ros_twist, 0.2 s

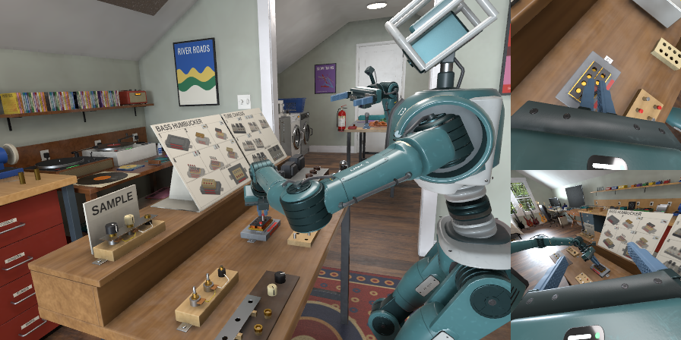R 314 -231 414, 64 75 -13, 76 -63 13, 110. L 529 49 74, 26 -55 -79, -90 -43 0, 8. Base. Camera 127 990 458, 40 -89 -23, -92 -40 -5

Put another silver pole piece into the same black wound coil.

right_twist: {linear: {x: 0.000, y: 0.000, z: 0.000}, angular: {x: 0.00, y: 0.00, z: 0.00}}
right_gripper: {position: 0.110}
left_twist: {linear: {x: 0.000, y: 0.005, z: -0.010}, angular: {x: 0.00, y: 0.00, z: 0.00}}
left_gripper: {position: 0.000}
cmd_vel: {linear: {x: 0.000, y: 0.000}, angular: {z: 0.00}}
